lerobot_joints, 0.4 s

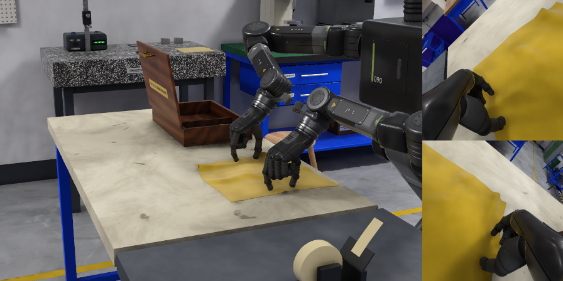R joints 92 47 -111 125 39 -67 95, 434 -143 15, -1 7 -100, 100 -1 -1, 29, tips 15 17 125, 15 78 125, 6 43 74, -10 41 66, -21 39 59. L joints 68 37 -82 120 33 -87 80, 443 93 15, -1 0 -100, -100 0 1, 29, tips 15 -17 125, 15 -78 126, 7 -44 74, -9 -40 66, -21 -39 60. Torso joints 292. Base. Camera 1103 1321 535, -34 -90 -28, -93 36 0
{"right_j1.pos": 92.2, "right_j2.pos": 47.0, "right_j3.pos": -111.2, "right_j4.pos": 124.6, "right_j5.pos": 38.6, "right_j6.pos": -66.8, "right_j7.pos": 95.2, "right_grip.pos": 30, "right_thumb_x.pos": 15.3, "right_thumb_y.pos": 17.0, "right_thumb_z.pos": 124.6, "right_index_x.pos": 15.2, "right_index_y.pos": 77.5, "right_index_z.pos": 125.5, "right_middle_x.pos": 6.5, "right_middle_y.pos": 43.4, "right_middle_z.pos": 74.2, "right_ring_x.pos": -9.7, "right_ring_y.pos": 40.7, "right_ring_z.pos": 65.9, "right_little_x.pos": -21.4, "right_little_y.pos": 39.2, "right_little_z.pos": 59.5, "left_j1.pos": 67.6, "left_j2.pos": 36.8, "left_j3.pos": -81.8, "left_j4.pos": 119.6, "left_j5.pos": 33.3, "left_j6.pos": -87.3, "left_j7.pos": 80.4, "left_grip.pos": 30, "left_thumb_x.pos": 15.3, "left_thumb_y.pos": -17.1, "left_thumb_z.pos": 124.7, "left_index_x.pos": 14.7, "left_index_y.pos": -78.0, "left_index_z.pos": 125.6, "left_middle_x.pos": 6.5, "left_middle_y.pos": -43.7, "left_middle_z.pos": 74.2, "left_ring_x.pos": -9.5, "left_ring_y.pos": -39.8, "left_ring_z.pos": 65.6, "left_little_x.pos": -21.5, "left_little_y.pos": -38.6, "left_little_z.pos": 59.8, "t1.pos": 292.2, "forward.pos": 0.0, "left.pos": 0.0, "turn_left.pos": 0.0}

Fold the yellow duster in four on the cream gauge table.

{"right_j1.pos": 92.2, "right_j2.pos": 47.0, "right_j3.pos": -111.2, "right_j4.pos": 124.4, "right_j5.pos": 39.0, "right_j6.pos": -66.6, "right_j7.pos": 95.0, "right_grip.pos": 20, "right_thumb_x.pos": 15.4, "right_thumb_y.pos": 23.1, "right_thumb_z.pos": 124.6, "right_index_x.pos": 14.9, "right_index_y.pos": 71.6, "right_index_z.pos": 125.5, "right_middle_x.pos": 6.5, "right_middle_y.pos": 43.5, "right_middle_z.pos": 74.3, "right_ring_x.pos": -9.8, "right_ring_y.pos": 40.7, "right_ring_z.pos": 66.0, "right_little_x.pos": -21.2, "right_little_y.pos": 39.3, "right_little_z.pos": 59.5, "left_j1.pos": 67.5, "left_j2.pos": 36.8, "left_j3.pos": -81.9, "left_j4.pos": 119.3, "left_j5.pos": 33.8, "left_j6.pos": -87.3, "left_j7.pos": 80.2, "left_grip.pos": 20, "left_thumb_x.pos": 15.3, "left_thumb_y.pos": -23.1, "left_thumb_z.pos": 124.7, "left_index_x.pos": 15.5, "left_index_y.pos": -70.2, "left_index_z.pos": 125.5, "left_middle_x.pos": 6.5, "left_middle_y.pos": -43.7, "left_middle_z.pos": 73.4, "left_ring_x.pos": -9.5, "left_ring_y.pos": -39.8, "left_ring_z.pos": 65.6, "left_little_x.pos": -21.3, "left_little_y.pos": -38.6, "left_little_z.pos": 59.9, "t1.pos": 291.9, "forward.pos": 0.0, "left.pos": 0.0, "turn_left.pos": 0.0}
